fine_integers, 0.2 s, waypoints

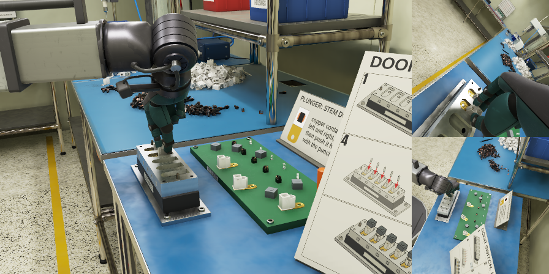R 606 -55 78, 12 2 -99, -6 100 2, 10, tips 15 35 122, 23 61 123, 6 60 122, -8 29 66, -17 31 58. Base. Camera 420 -818 368, 31 89 -34, 94 -34 -4
60643,-5518,7831,-819,30177,313,1046,1511,3532,12170,2333,6117,12258,618,6039,12237,-765,2908,6615,-1678,3117,5835,0,0,0

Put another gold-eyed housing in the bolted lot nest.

60641,-5516,7829,-820,30176,323,1166,1512,3445,12167,2320,6161,12239,612,6101,12232,-776,2955,6560,-1596,3123,5864,0,1,0
